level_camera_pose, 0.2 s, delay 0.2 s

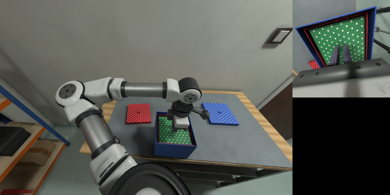R 130 432 251, 0 100 1, -7 1 -100, 12. Base. Camera 586, 0 69 72, 100 0 0
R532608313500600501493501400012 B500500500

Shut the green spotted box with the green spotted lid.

R532609313500600501493501400028
